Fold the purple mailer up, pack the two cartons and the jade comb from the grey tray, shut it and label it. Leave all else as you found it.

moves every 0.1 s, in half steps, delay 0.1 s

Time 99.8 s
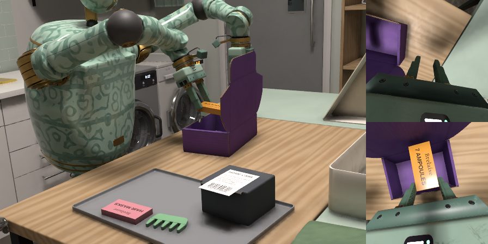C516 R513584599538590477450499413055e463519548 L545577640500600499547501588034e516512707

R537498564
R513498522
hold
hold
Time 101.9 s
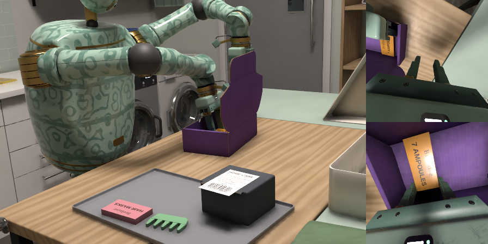C516 R520611607519598489451500413055e469540556 L545577640500600499547501588034e516512707

hold
hold
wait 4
R498500499499500502515
hold
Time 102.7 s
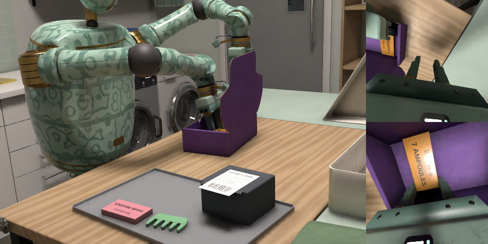C516 R520611607519598489451500413055e469540556 L545577640500600499547501588034e516512707

hold
hold
hold
hold
R498470501501500498500
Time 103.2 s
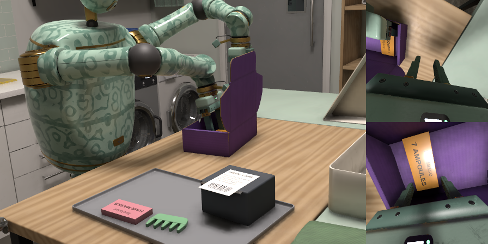C516 R520611607518598489451499413070e469540556 L545577640500600499547501588034e516512707

R495422505499500496500
R485398488497500495500
R474408458
R464434426499500498500
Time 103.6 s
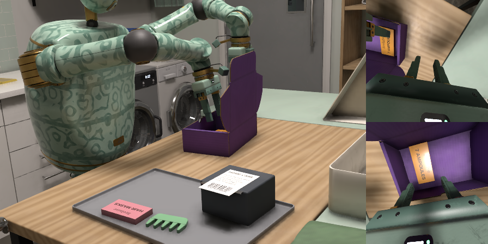C516 R517595605521597488451500413070e468531553 L545577640500600499547501588034e516512707

R456466403
R453486392
R452492387
R452492387
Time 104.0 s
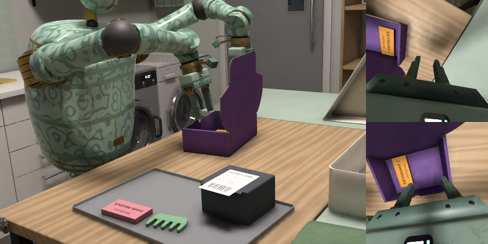C516 R507587581523597488451501413070e454523528 L545577640500600499547501588034e516512707

R450494387498502499500
R448498386
R447500388
R443502389
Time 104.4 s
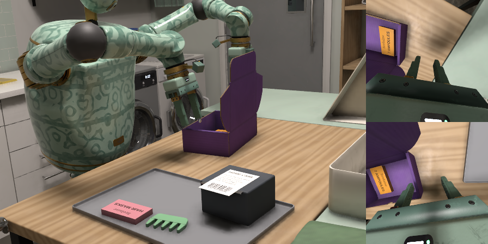C516 R496587556524596488450501413070e435523510 L545577640500600499547501588034e516512707

R441502391
R440502393499504502500
R438502392499506502500
R438502392498506501500
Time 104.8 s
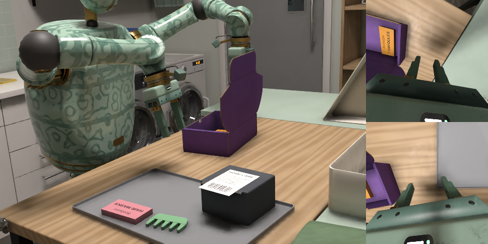C516 R483587532523597487449501414070e412526498 L545577640500600499547501588034e516512707

R438502392498506501500
R438502394499506502500
R436502393499506502500
R434502393498506501500
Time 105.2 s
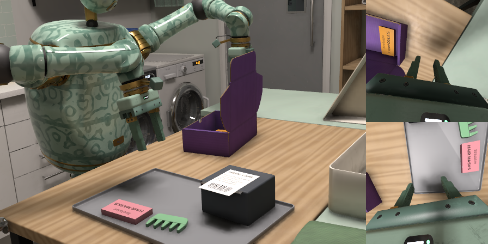C516 R470587509522597486445501416070e389532495 L545577640500600499547501588034e516512707

R436502393498506501500
R438502392499508502500
R438502394499508502500
R450502416
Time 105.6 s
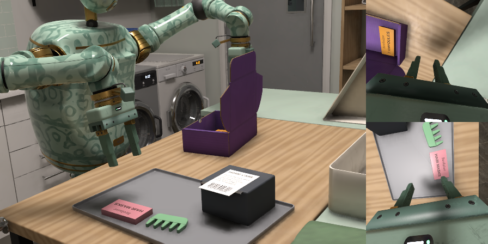C516 R457587485521597485441501419070e373538497 L545577640500600499547501588034e516512707

R474502460
hold
hold
hold
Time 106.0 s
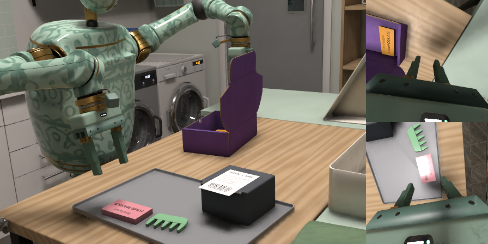C516 R454588480521597485441500419070e371539497 L545577640500600499547501588034e516512707

hold
hold
hold
R516532494500500500503e516494494
R531564486e531494492
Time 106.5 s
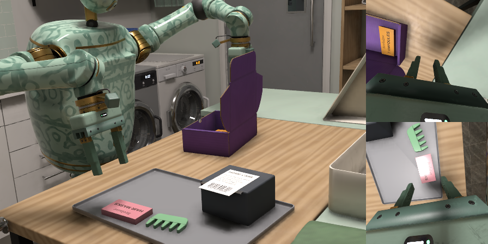C516 R454589480521597485441500419071e372539497 L544577640500600499547501588034e516512707

R529574483e536500491
R523572485
R515560490
R510550492
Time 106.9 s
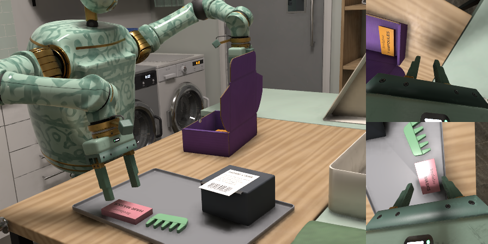C516 R460603477520597485441500420073e378539495 L545577640500600499547501588034e516512707

R505534495
R503520497
R501508498
hold
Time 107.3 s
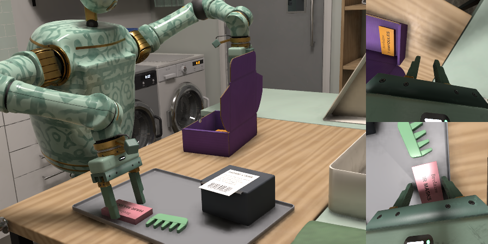C516 R462612476521597485441500420073e381541495 L545577640500600499547501588034e516512707

hold
R499498498500500500496
R497498497
R497498497500500500496
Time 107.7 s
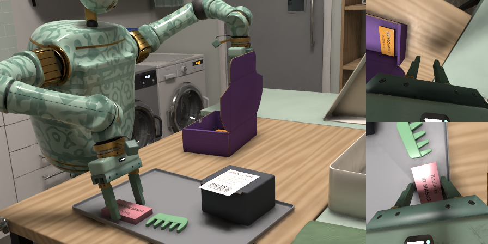C516 R462612475521597485441500420069e381541495 L545577640500600499547501588034e516512707

R498498499
R500498500500500500496
hold
R499500502500500500496
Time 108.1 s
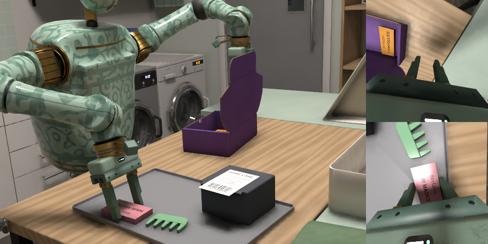C516 R462611475521597485441500420061e381541495 L545577640500600499547501588034e516512707

hold
R498500499500500500496
hold
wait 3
R497468505
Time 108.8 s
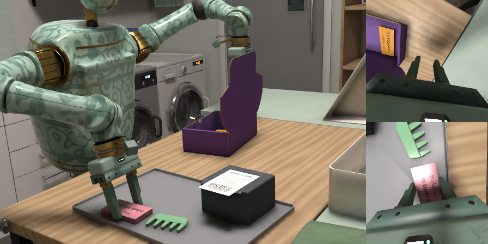C516 R462611475521597485441500420058e381541495 L545577640500600499547501588034e516512707

R495434511
R491410518
R490402528
R507414552500498500500
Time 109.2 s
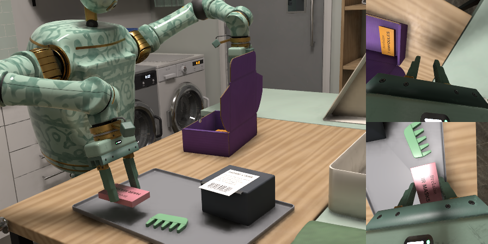C516 R460597478521597485441500420058e376538496 L544577640500600499547501588034e516512707

R525436577500496500500e520472501
R542464598500494500500e540466498
R553486610500494500500
R558496613500494500500
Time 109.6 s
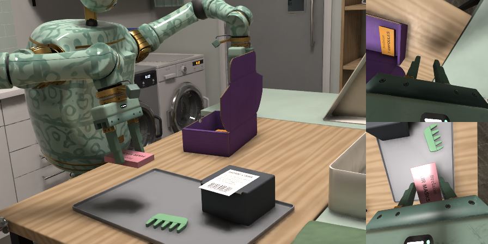C516 R466586496521596485443500418058e385531495 L544577640500600499547501588034e516512707

R558498613502494501500
R556498615502494499500
R556498615501494498500e597474516
R558498615501494498500e603474524
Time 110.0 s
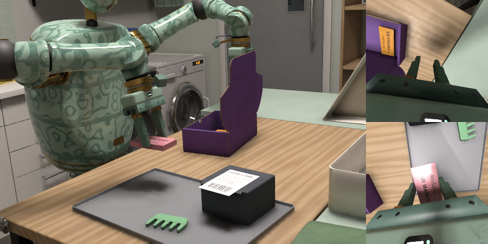C516 R477586518521597486446499416058e400528496 L545577640500600499547501588034e516512707

R558498615502492499500e607482533
R561498612
R563500610501496498500
R565500611
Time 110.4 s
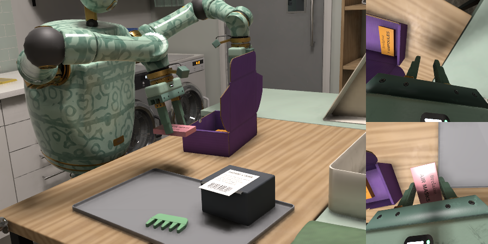C516 R492586545522597487450499413058e429523506 L545577640500600499547501588034e516512707

R568500610
R569500606
R569502606
R566512601
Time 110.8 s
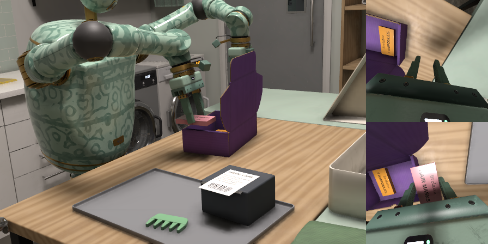C516 R506586569522597486450499413058e451523524 L545577640500600499547501588034e516512707

R562526593
R543556557
R523582523
R511582505
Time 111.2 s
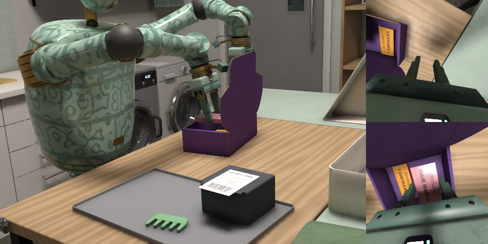C516 R518596585522597487450499413058e461531537 L545577640500600499547501588034e516512707

R504572499
R502554499
R500538500
R498520501
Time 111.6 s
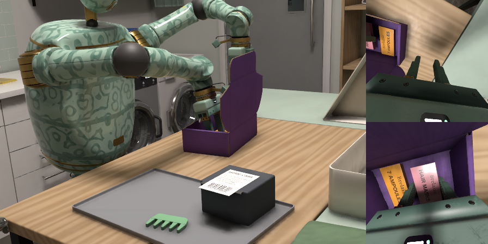C516 R519610585522597487450500413058e463540538 L545577640500600499547501588034e516512707

hold
hold
R498502499500500500515
hold
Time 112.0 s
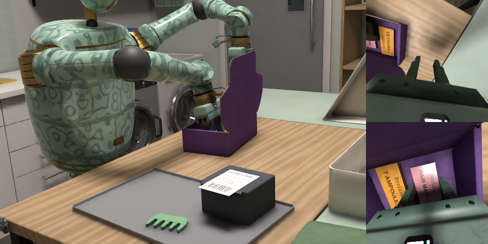C516 R519612585522597487450500413063e463540538 L545577640500600499547501588034e516512707

hold
R500498500
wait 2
R498470501
R495418503501500502500
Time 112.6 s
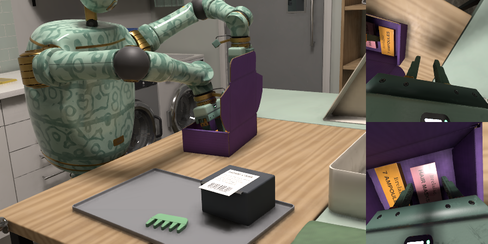C516 R519612585522597487450500413073e462538537 L545577640500600499547501588034e516512707

R481392493
R462400471
R445426444
R430460421500500500500
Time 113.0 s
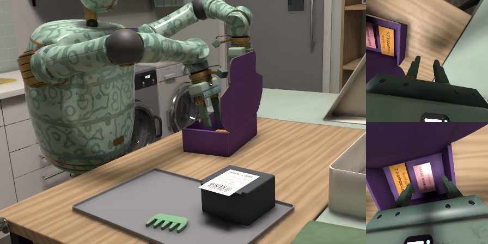C516 R515593582522597488451500413073e458527533 L545577640500600499547501588034e516512707

R424482405
R429492396
R436498392
R443502389
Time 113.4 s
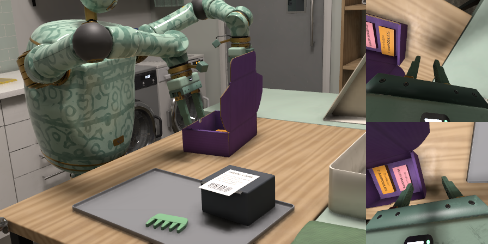C516 R500587562523597488451501413073e441523514 L545577640500600499547501588034e516512707

R453502384
R466502381500500506500e412504458
R475504377502500509500e423504469
R480502376502500509500
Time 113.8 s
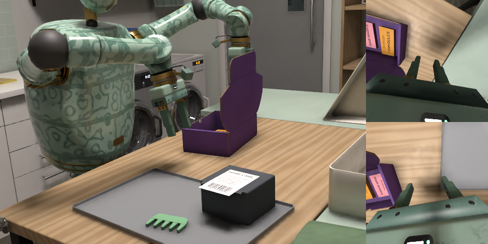C516 R489587533521597489451500413073e416525500 L544577640500600499547501588034e516512707

R482502375504498509500
R482500375504498507500
R482502377502500507500
R482502377502500509500
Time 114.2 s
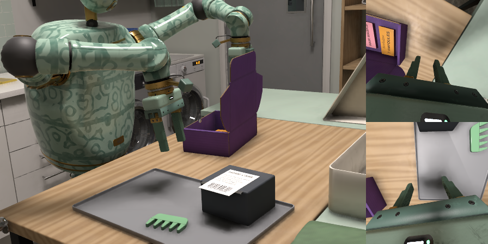C516 R486588509516598492452501412073e408527497 L545577640500600499547501588034e516512707

R482502377502498509500
R483502377502498507500
R482500377502500507500
R481500379500500508500
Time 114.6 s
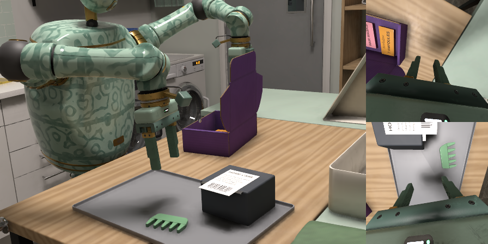C516 R483588482510599496454501411073e406529497 L545577640500600499547501588034e516512707

R486500407500498506500
R495500457
R499500489
R500498500
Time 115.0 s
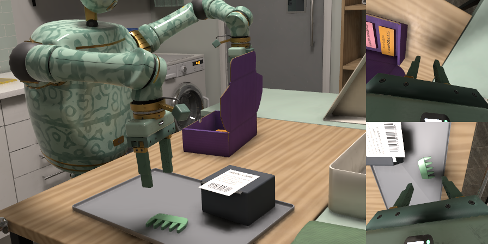C516 R481588463506600498454501411073e413530498 L545577640500600499547501588034e516512707

hold
hold
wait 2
R500500500
hold
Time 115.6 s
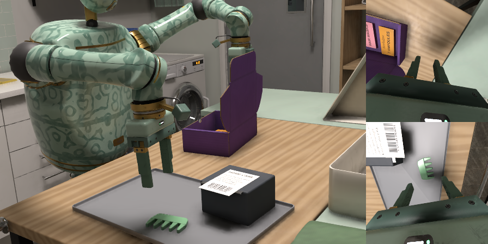C516 R481588463506600497454500411073e413530498 L545577640500600499547501588034e516512707

hold
R499498502
hold
hold
hold
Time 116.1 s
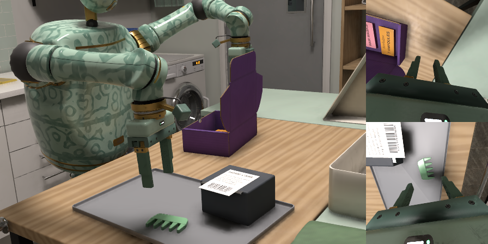C516 R481588463506600497454500411073e413530498 L545577640500600499547501588034e516512707

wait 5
R511530497500502500504
R523564492
R519576493
R511572497
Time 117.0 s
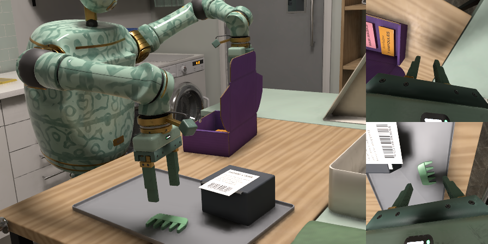C516 R484600462506600497454500411077e418536499 L545577640500600499547501588034e516512707

R502562499
R500548500
R500532500
R500520500
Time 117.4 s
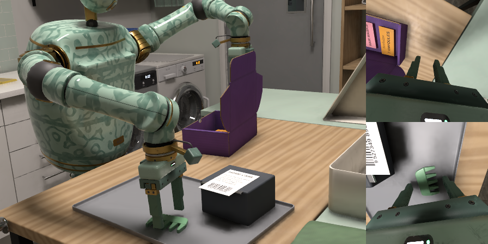C516 R485610461506600497453500412077e420541499 L545577640500600499547501588034e516512707

hold
R498502501
hold
hold
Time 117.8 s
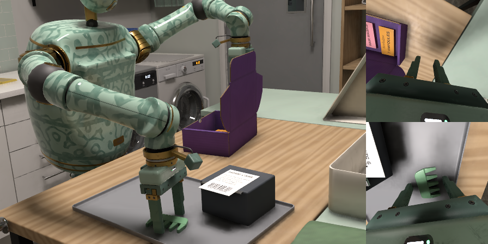C516 R485612461506600497453500412077e420543499 L545577640500600499547501588034e516512707

R500498500500500500496
hold
R498498499500500500496
R498498499
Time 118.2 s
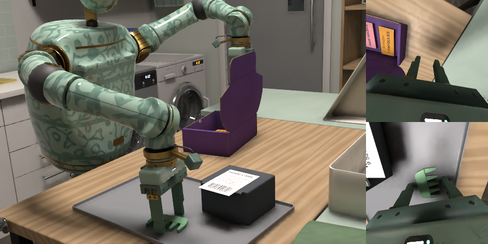C516 R485612461506600497453500411069e420543499 L545577640500600499547501588034e516512707

R499498502500500500496
R499498502
R498498499500500500496
R498498499
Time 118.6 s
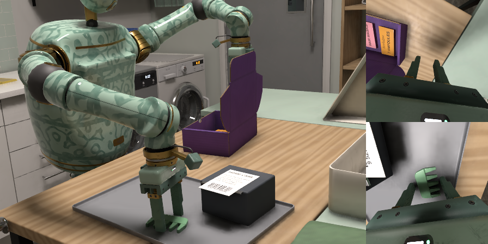C516 R485612461506600497453500411061e420543499 L545577640500600499547501588034e516512707

R500498500500500500496
hold
R499500502500500500496
hold
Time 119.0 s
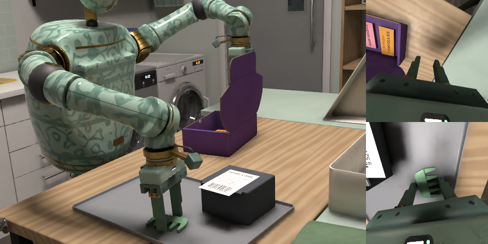C516 R485612461506600497453500412053e420543499 L545577640500600499547501588034e516512707

R498500499498500499496
hold
R498498499500500500500
R499498502
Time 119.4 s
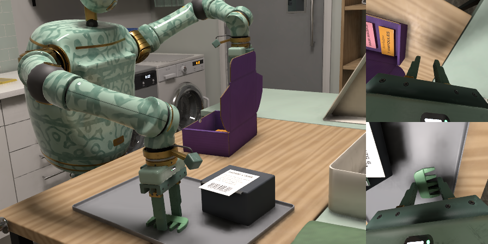C516 R485612461506600496453500412052e420543499 L545577640500600499547501588034e516512707

R499498502500500500496
hold
hold
R500466500
R499430502
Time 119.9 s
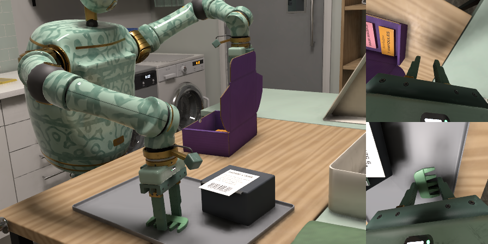C516 R485611461506600497453500412052e420541499 L545577640500600499547501588034e516512707

R499402504500498500500
R501396511500490500500
R504418538501460502500e491450504
R506446570501426502500e477460500
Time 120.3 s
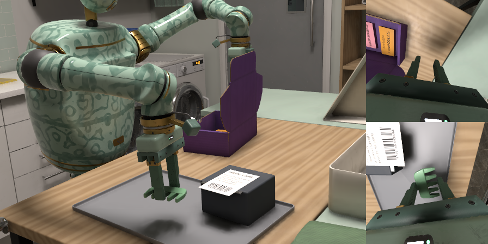C516 R485591463507600497460500408052e417531499 L545577640500600499547501588034e516512707

R509472588502408501500e476474498
R508490591502402501500
R508498593501402502500
R509500596503400503500
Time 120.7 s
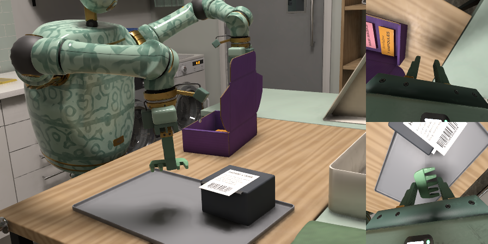C516 R487586480507600500519499402052e413527499 L544577640500600499547501588034e516512707

R508500593503400503500
R508498593502400501500
R508498593502400501500
R508500593502402501500
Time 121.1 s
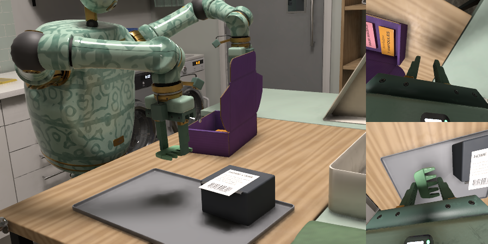C516 R488586503504600505587499451052e415524500 L545577640500600499547501588034e516512707

R508500593502402501500
R506498593501400502500
R506498591501402502500
R508498591502404501500
